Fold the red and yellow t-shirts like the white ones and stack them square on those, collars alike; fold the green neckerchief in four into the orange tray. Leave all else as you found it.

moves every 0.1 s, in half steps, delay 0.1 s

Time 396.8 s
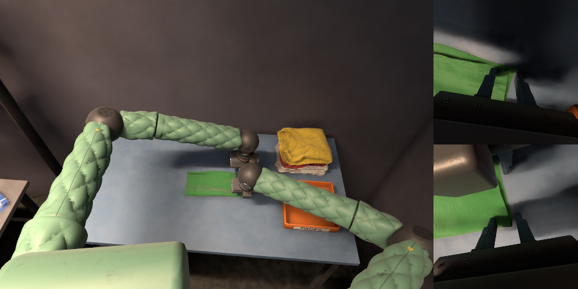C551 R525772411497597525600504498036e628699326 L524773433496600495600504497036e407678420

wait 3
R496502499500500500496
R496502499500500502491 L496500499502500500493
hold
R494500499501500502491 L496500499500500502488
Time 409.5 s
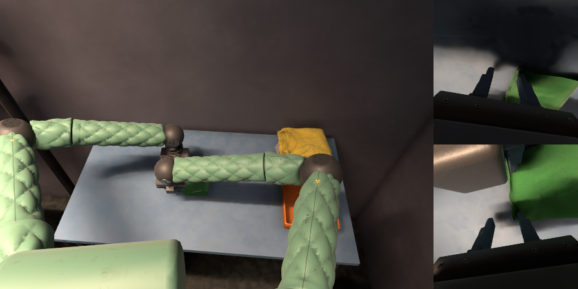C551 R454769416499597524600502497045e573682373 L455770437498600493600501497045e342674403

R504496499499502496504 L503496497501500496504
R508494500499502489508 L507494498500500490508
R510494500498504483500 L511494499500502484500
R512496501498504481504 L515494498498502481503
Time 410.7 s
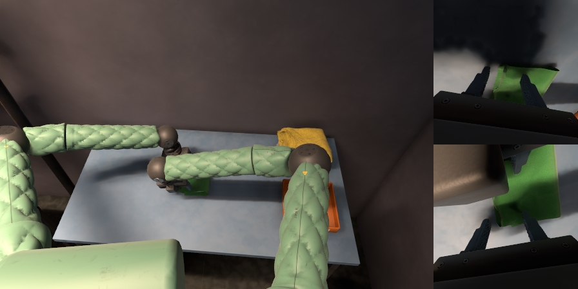C551 R462770417525594521597476493061e564676377 L464770437524597492597476496059e337678400

R520498495 L520498495
R520498495e511500497 L517498496
R521496497e511498497 L517498496
R519496497e514502495 L517496496
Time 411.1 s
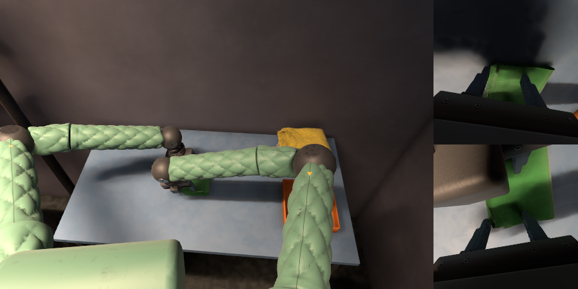C551 R466770416525594521597476493061e567675376 L467770436524597492597476496059e340679401

R519498497e514502495 L517496496
R519498497 L517498496
R515496498 L513498497
R511496497 L509496498
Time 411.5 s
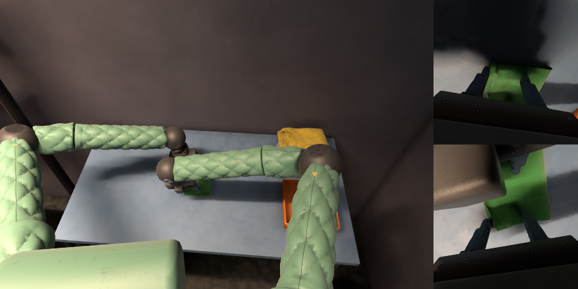C551 R470770416525594521597476493061e570674375 L471770436524597492597476496059e343679403

hold
hold
hold
R499480498 L499480498
R496464499500500502495 L494464499e500486502
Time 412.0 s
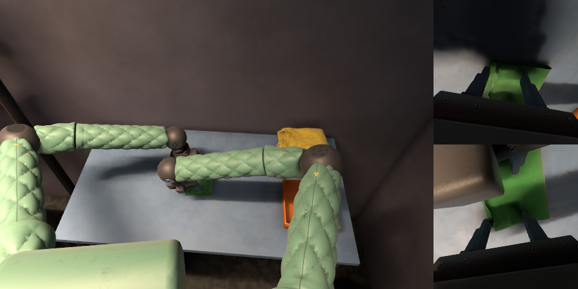C551 R471770416525594521597476493061e572674374 L472770436524597492597476496059e343679403

R502452499499500504497 L484448500498498501500e490478498
R511452497499500506496 L470442503497496503500e485476494
R519456498498502510500 L458442504496494507500
R525470500497502514491 L450448504494492509500
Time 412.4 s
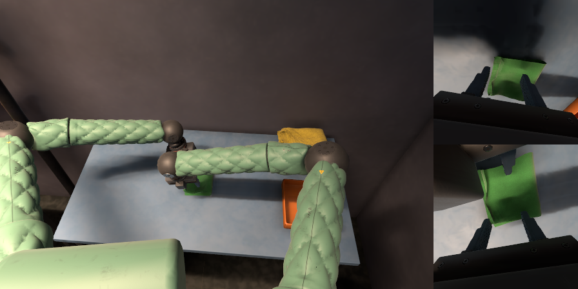C551 R471761416523595521597478493058e575669374 L468761436523597491597477498059e340674402

R531478501496502516500 L445452505494488507500
R533488502494500515497 L444456503496484507500
R533494506492500515500 L442462494498480508500
R538498512492502515496 L440466485498476508500
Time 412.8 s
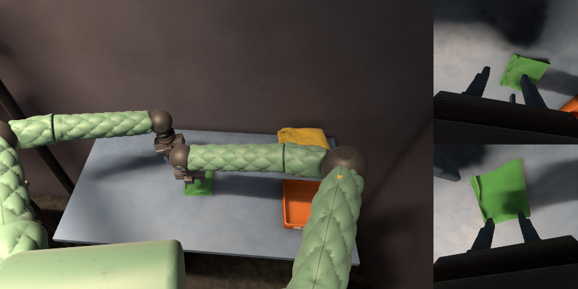C551 R477757417513598517599488493046e586670368 L456751438519598490598482507059e331669397

R540500514491502512500e536516478 L439468479498472508500e458482469
R537500515491502512500e531512481 L440468475498468508500e461482468
R531500516491500512500 L441470471498468508500e461488468
R527502515491500510496 L442472467500468508500e458494463
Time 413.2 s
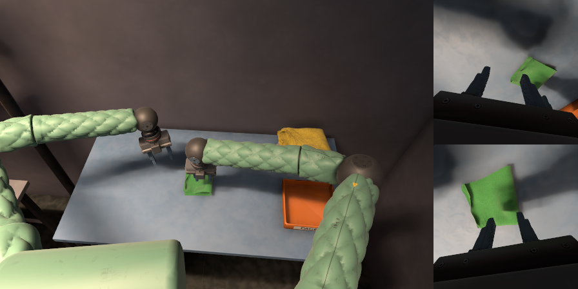C551 R485757420503599510600498492042e595672363 L442744434515599492595488528059e320665389

R523506514492500508500 L444472461501468506500e458490461
R518510513494500509500 L447472456501470506500
R513520507494500507500 L452478451501472506500
R512514509495500505500 L459476451502472507500
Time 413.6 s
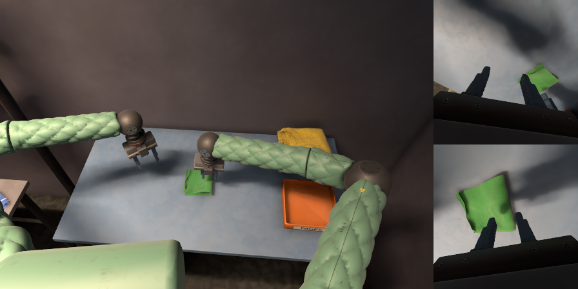C551 R490760423496600504600504492038e599675360 L430739426512599496586492550059e310662379

R509514506495500503500 L469482457503478505500
R503510503 L481488469501486502500
L492494484
L499496494
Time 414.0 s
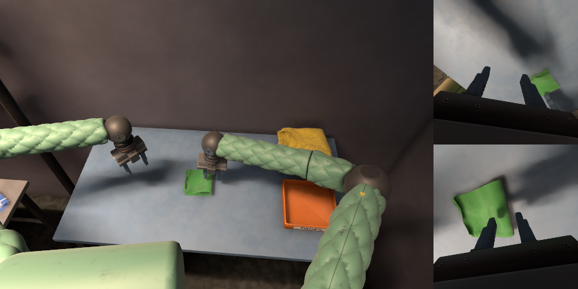C551 R491763425493600501599507492038e600678359 L423736418509600499577493563059e303662371

R502498499
hold
hold
R501500496
R501506496
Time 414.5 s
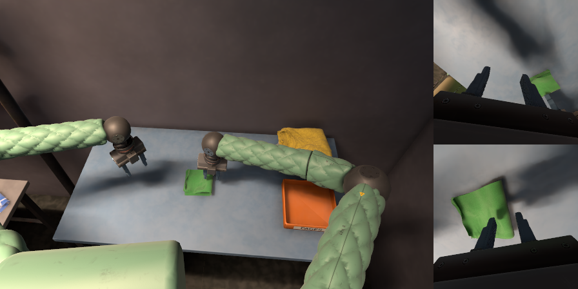C551 R492763425494600501599506492038e599678359 L423736417509600499577494563059e302662370

R502512499
R502514499
R503514497
R503514497
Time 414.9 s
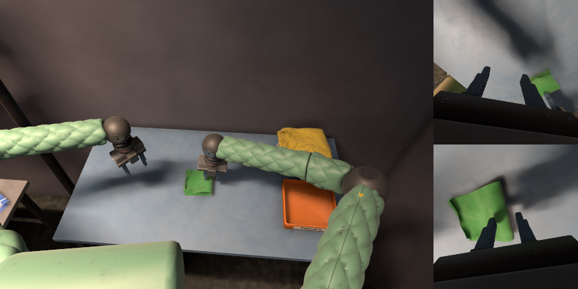C551 R492766425494600501599506492038e599680359 L423736417509600499577494563059e302662370

R502514499
R500514498
R500516498
R503516497
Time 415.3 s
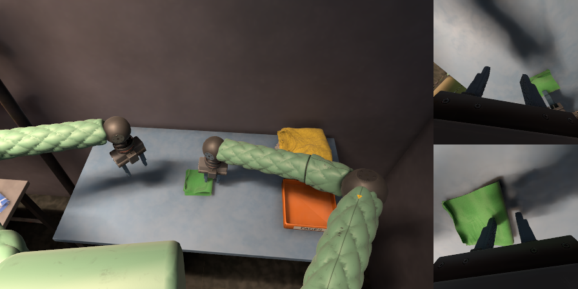C551 R492770425494600501599506492038e599682359 L423736417509600499577494563059e302662370

R503510497
R502504499
hold
R500498498
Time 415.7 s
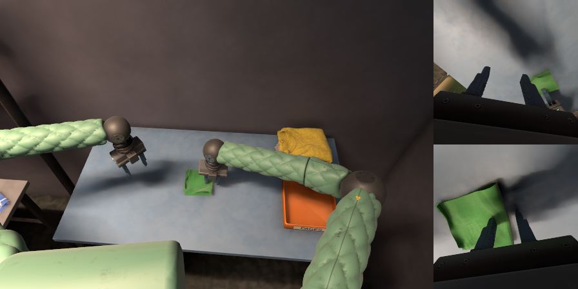C551 R492773425494600501599506492038e599684359 L423736417509600499577494563059e302662370

R500498498
hold
R500498498500500502494
hold
R500498498501500502488
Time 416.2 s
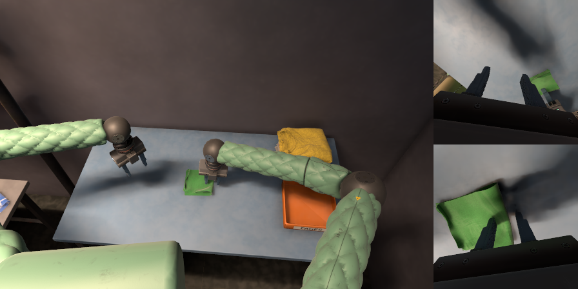C551 R492773425493600500599507492038e599684359 L423736417509600499577494563059e302662370

R499498498501500502500
R499498498501500502495
hold
R499498498500500502493
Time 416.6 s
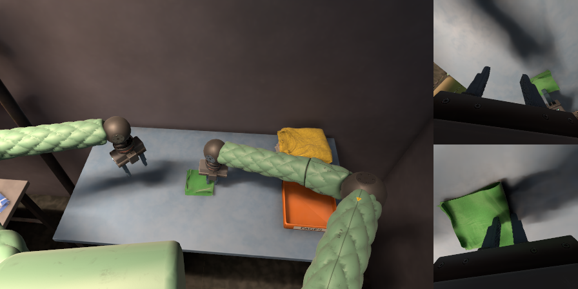C551 R492773425492600501599508492021e599685358 L423736417509600499577494563059e302662370

R499498498499500504500
R500498498501500504497
R500498498
R499500498500500502494
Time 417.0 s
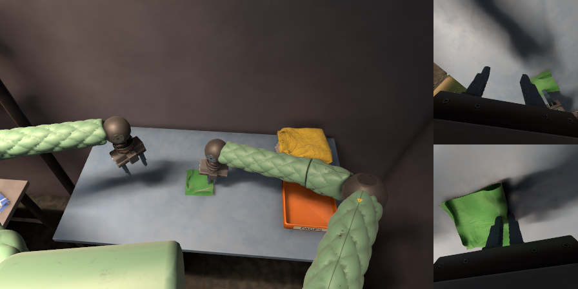C551 R492773425489599501599511492012e600685357 L423736417509600499577494563059e302662370

R497500497500500502494e490502506
hold
R499502498
hold
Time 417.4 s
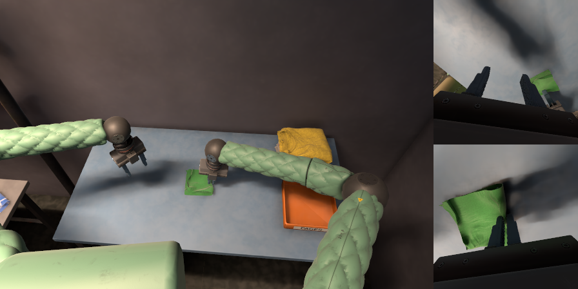C551 R491772425488599501599512492007e600684358 L423736417509600499577494563059e302661370

hold
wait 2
R505490495501500506500
R512476493501500511500
R521462489503500513500
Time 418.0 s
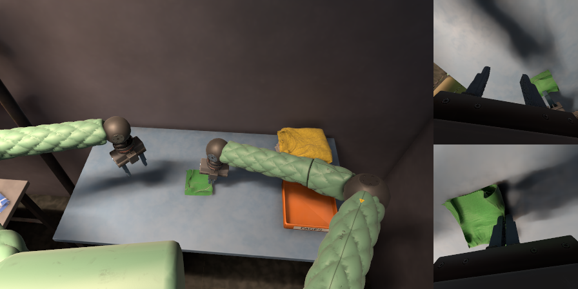C551 R492771425486599501599514492003e601685357 L423736418509600499577494563059e302661370

R526452488502500515500
R530448487501500515500
R533450483501500513500
R535454484501500513500e536490470
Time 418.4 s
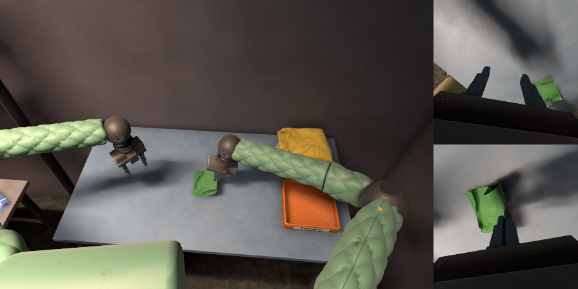C551 R497761423476597502597524492003e610684350 L423736417509600499577494563059e302661370

R535456482501500511500
R537454482501500511500
R535458482500500508500
R540462481500500508500
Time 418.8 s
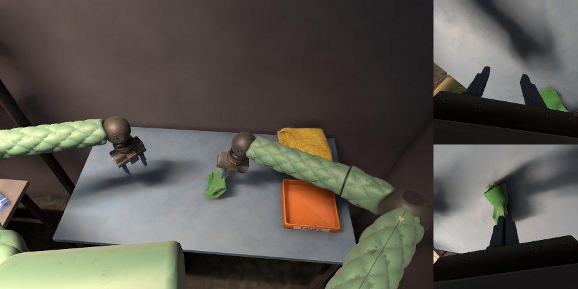C551 R505752419468595504594532493003e620681341 L423736417509600499577494563059e302662370

R542462479501500506500
R545464478501500506500
R543464478
R545468478501500504500e527488467
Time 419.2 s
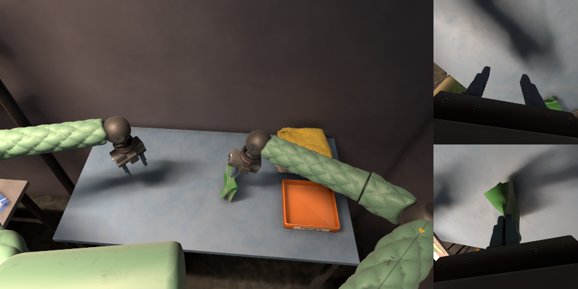C551 R514745415464593504593537493003e628679332 L423736417509600499577494563059e302662370

R546468479501500504500
R546472479499500504500
R548472479499500504500
R549474477
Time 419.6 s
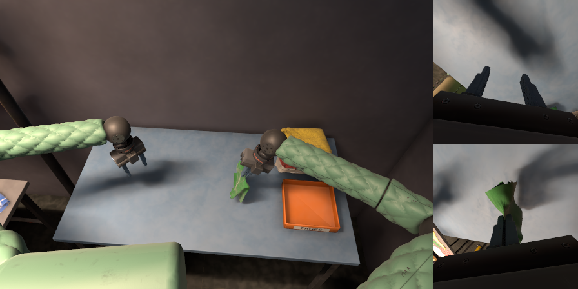C551 R524739411461592504592539493003e635676323 L423736417509600499577494563059e302662370

R549476477501500502500
R553480478e525494459
R553486478e522492462
R553488478e519496464
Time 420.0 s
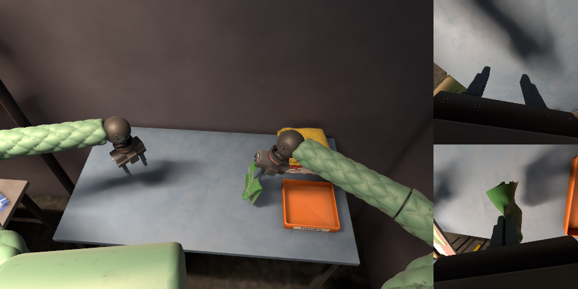C551 R535734407460591505591541493003e642674313 L423736417509600499577494563059e302662370

R553490478e517500465
R555492478e517500463
R555492478e517494463
R557492479
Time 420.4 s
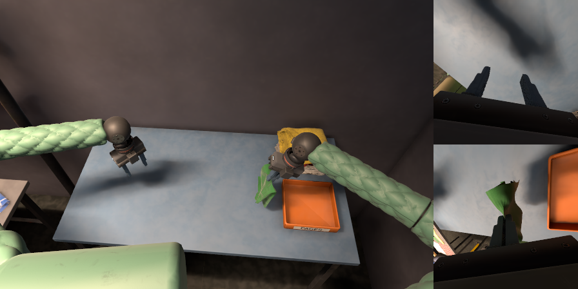C551 R546733402460591505591541493003e647672303 L423736417509600499577494563059e302662370

R558492481
R556496483
R557498485
R557502487
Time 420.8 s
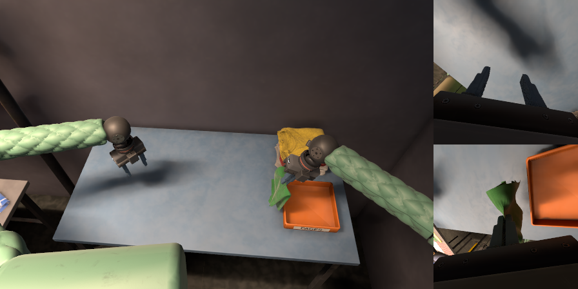C551 R558732399460591505591541493003e651671293 L423736417509600499577494563059e302662370

R557506487
R556512489
R550518490e504502484
R539516493
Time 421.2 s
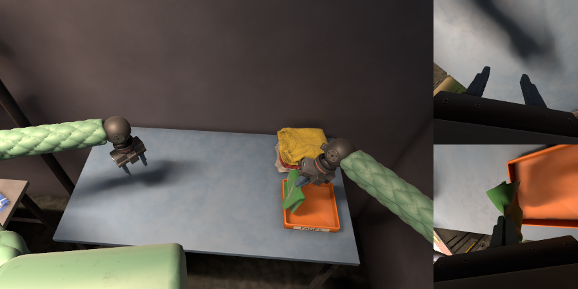C551 R569734397460591505591541493003e653672285 L423736417509600499577494563059e302662370

R524510496
R511506497
hold
hold
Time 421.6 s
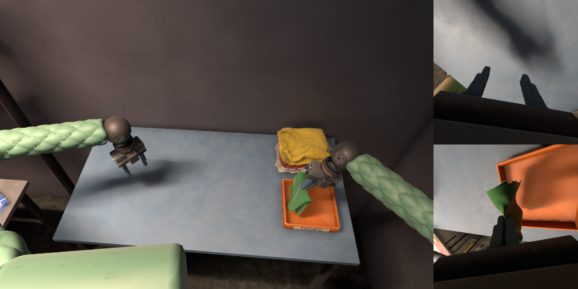C551 R575737396460591504591541493003e654672281 L423736417509600499577494563059e302662370

hold
hold
hold
R499502498500500502500
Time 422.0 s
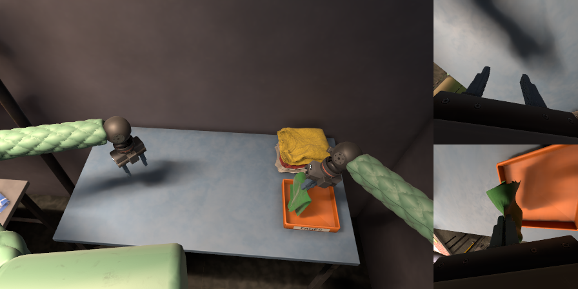C551 R575737396460591504591540493003e654672281 L423736417509600499577494563059e302662370

R499510498499500504500
R499516498501500506500
R498518500502500507500
R500520498502500507500
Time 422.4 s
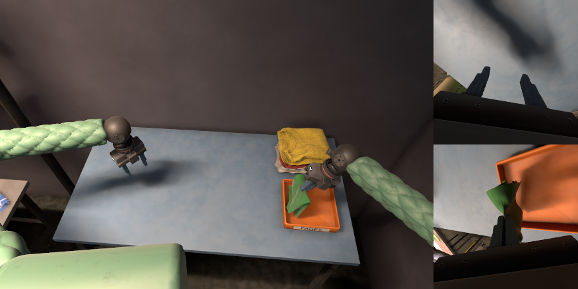C551 R575739396457590504590543493003e654673281 L423736417509600499577494563059e302662370

R505520497501500506500
R511516497501500506500
R517512496501500506500
R520512495
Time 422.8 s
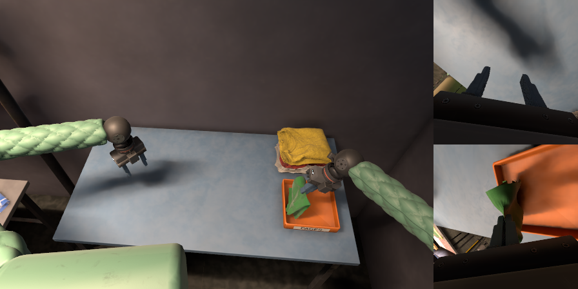C551 R576744396453588505588548493003e654676280 L423736417509600499577494563059e302662370

R519510497501500502500
R519510497
R522510495500500502500
R522510495
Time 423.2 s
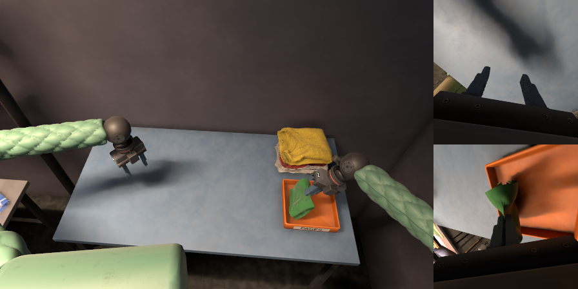C551 R581747396451587505587549493003e655677277 L423736417509600499577494563059e302662370

R521510497
R519512497e498500508
R517512496500500498500
R517514496501500496500
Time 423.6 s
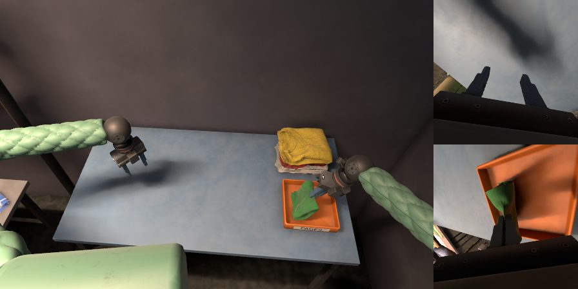C551 R585750395450587505586550493003e655677276 L423736417509600499577494563059e302662370

R517516496501500496500
R517514496499500496500
R516514496499500494500
R511512497
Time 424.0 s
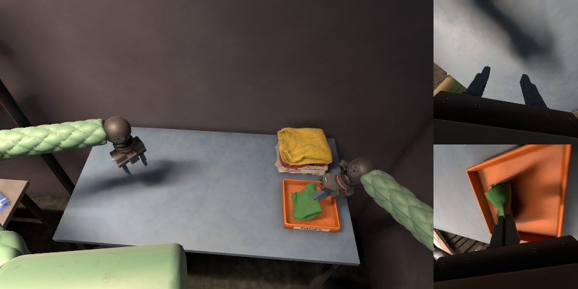C551 R589754395453588505588547493003e655678275 L423736417509600499577494563059e302662370

R507506498500500498500
hold
R500498498
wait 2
R502502499500500498500
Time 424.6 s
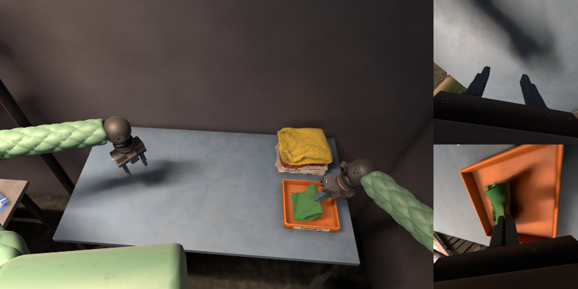C551 R591756395455589505589546493003e655678275 L423736417509600499577494563059e302662370

R507506498
R509512498499500498500
R511514497499500496500
R513516497499500496500
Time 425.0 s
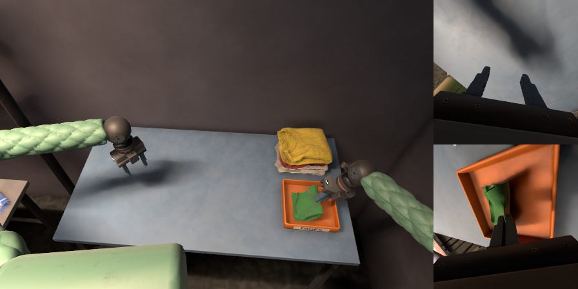C551 R592757395456590504589544493003e655678275 L423736417509600499577494563059e302662370

R513516497499500496500
R511516499499500494500
R509516498501500494500
R507516496501500494500
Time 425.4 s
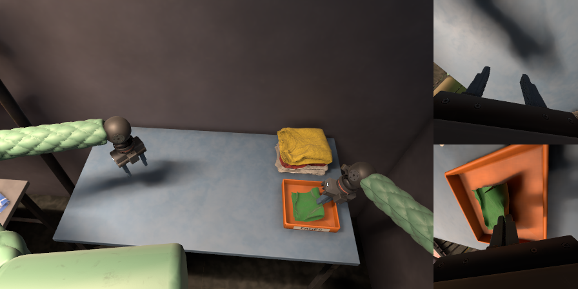C551 R595762394459591504591541493003e655679275 L423736417509600499577494563059e302662370

R507518496499500494500
R507518498499500494500
R507518498499500494500
R504514499499500494500
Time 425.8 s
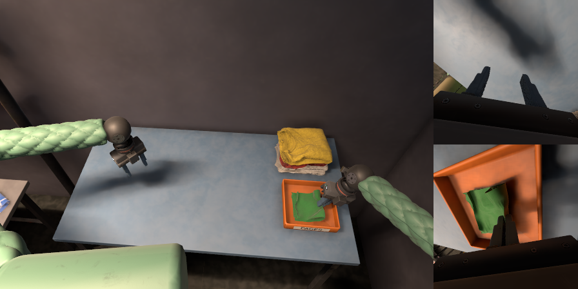C551 R596766394463593504593537493003e655680276 L423736417509600499577494563059e302662370

R502508499
R500502498
hold
hold
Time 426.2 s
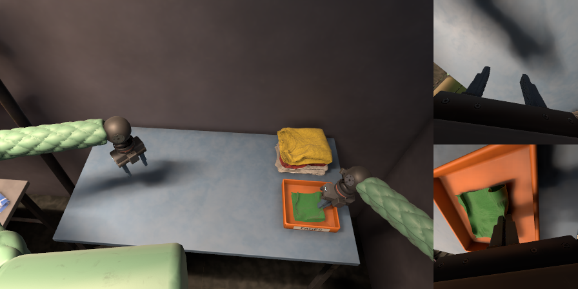C551 R597768394466594504594534493003e654681276 L423736417509600499577494563059e302662370

hold
hold
R498496500
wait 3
R496494499500500500509e496498517
R492492500500500500517
R490492500
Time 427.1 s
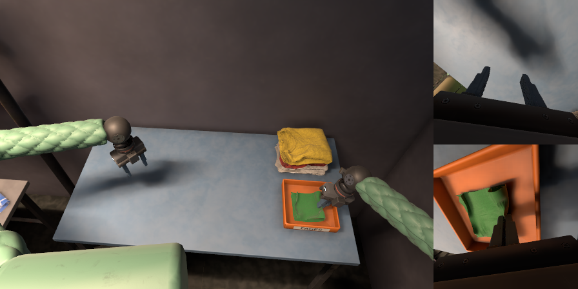C551 R596768394466594503594534493003e654680277 L423735417509600499577494563059e302661370

R490494498500500500523
R492494498
R494494499500500498514
R500492498499500496500
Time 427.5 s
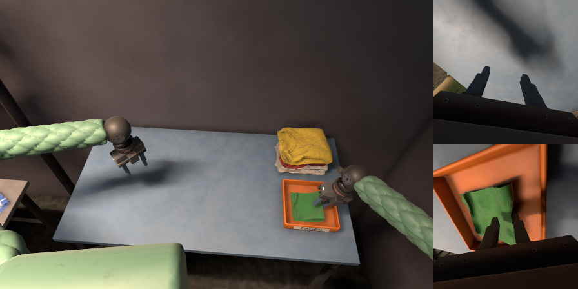C551 R595767394466594503594534493030e654680277 L423736417509600499577494563059e302661370

R509490498500500492505
R513486497499500487500
R513480497499500487503
R509474498499500489500
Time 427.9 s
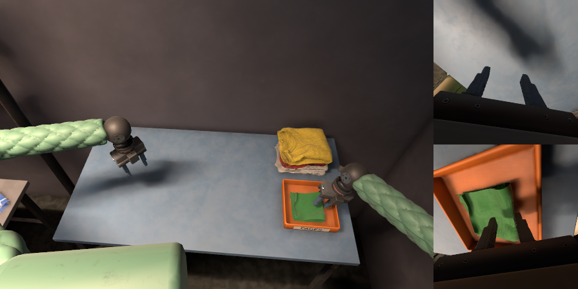C551 R596765394473596503596528492038e654678278 L423736417509600499577494563059e302661370

R505474497500500492500
R502474499499500494500
R503474497499500494504
R500474498499500494500
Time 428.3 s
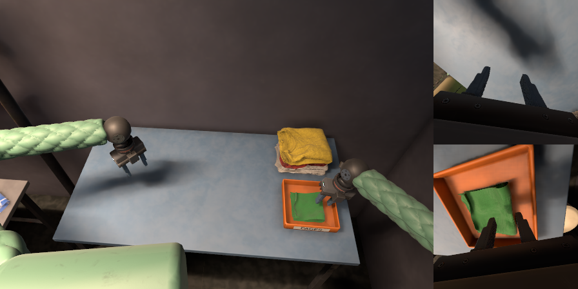C551 R598760394478598502597522492042e655676278 L423736417509600499577494563059e302661370

R500474498499500496500
R499472496499500496500
R499474496
R499478496500500498500e500488510
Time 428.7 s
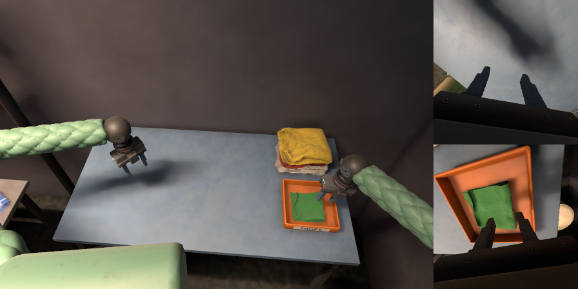C551 R598755394482598502598518492042e655674278 L423736417509600499577494563059e302661370

R500484498500500498503e499490512
Re497502514
R499496498
hold
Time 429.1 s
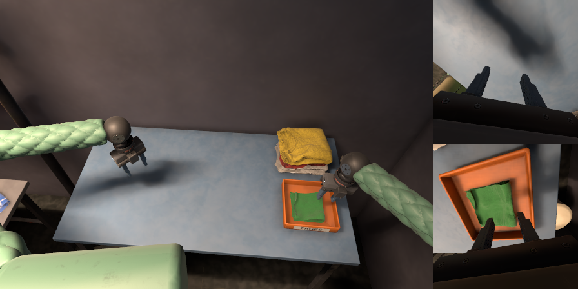C551 R598752394483598502598517492045e655672278 L423735417509600499577494563059e302662370

hold
hold
hold
R487500509499500498489
R476504521499500496480
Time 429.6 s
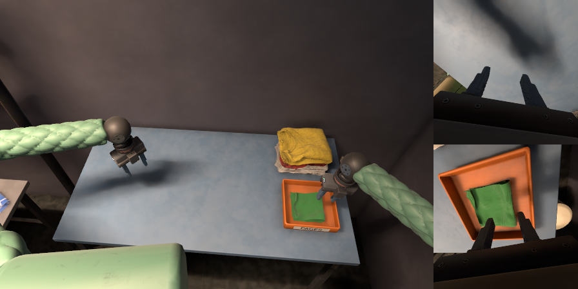C551 R598753394483599502598517492045e655672278 L423736417509600499577494563059e302662370

R469508525499500496500
R471510524499502494492
R471512524
R474516520501500494496
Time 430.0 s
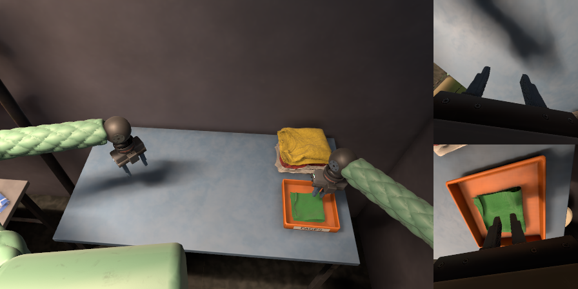C551 R591755400487599501599513491018e653674286 L423736417509600499577494563059e302662370

R475520519499500494500e484506548
R477524519499502494500
R481526518499502494500
R485528513
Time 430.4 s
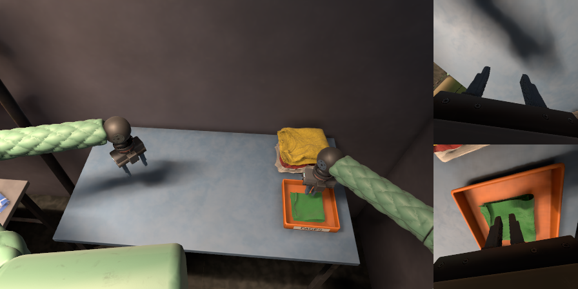C551 R586760404491600501599509491014e650675294 L423736417509600499577494563059e302662370

R490520508501500496500
R498512501
R499510498
R499514498
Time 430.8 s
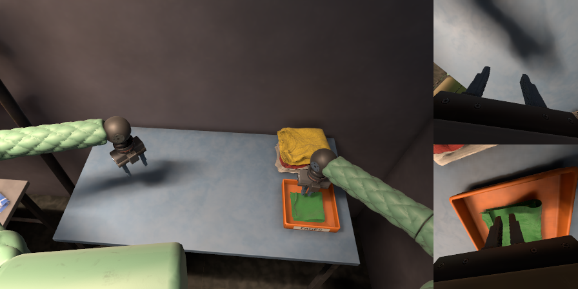C551 R585765406494600501599506490014e648677298 L423736417509600499577494563059e302662370

R500516500
R500516500
R500514500 L500498498
R500512498
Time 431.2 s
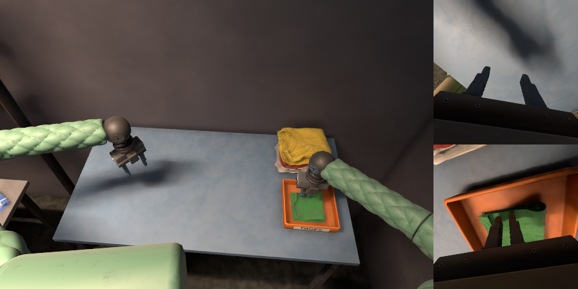C551 R584768406493600501599507490014e648679299 L423736417509600499577494563059e302662370

R500510498
R500506498
R500502498500500500497
hold
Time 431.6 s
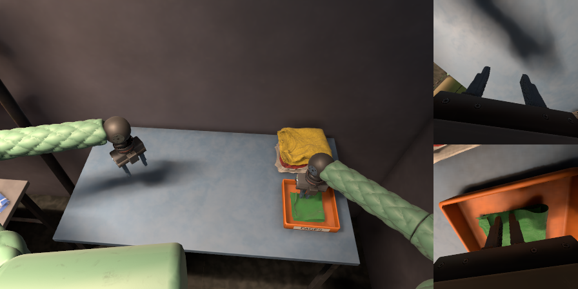C551 R584771406494600501599506490014e647680299 L423736417509600499577494563059e302662370

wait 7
R501500496
hold
hold
hold
R500500498
R500502498500500502506
